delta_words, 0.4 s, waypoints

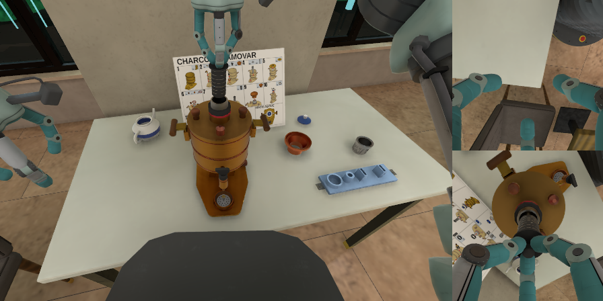R -15 185 433, 0 100 0, -83 0 -56, 8, tips 0 -11 146, 11 6 146, -11 6 146. L -314 261 204, 0 100 0, 76 0 -64, 66, tips 0 41 147, 36 -21 147, -35 -21 147. Base. Camera 571, 0 74 67, 100 0 0

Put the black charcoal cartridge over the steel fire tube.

R left 1 down 19 tipright 1 close 8t500512493i485491490m515492490 L right 0 close 1i500500500m500500500 B500500500
